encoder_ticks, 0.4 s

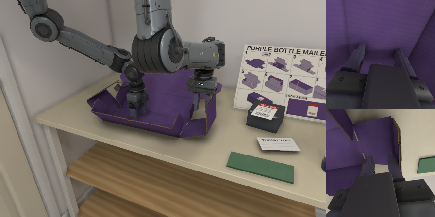R joints -16 8 10 95 -47 -76 37, 305 -299 111, 0 0 -100, 4 -100 0, 32. L joints 14 3 -61 58 -27 -60 -4, 291 -16 15, 0 0 -100, -100 -4 0, 67. Torso joints 762. Base. Camera -510 -564 567, 78 41 -47, 45 -89 -3
1863,2139,2158,3134,1512,1184,2464,32,2203,2082,1355,2710,1739,1370,2005,67,762,0,0,2048

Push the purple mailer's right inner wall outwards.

1887,2182,2211,3050,1499,1247,2420,32,2207,2079,1353,2692,1746,1378,2002,68,761,0,0,2048
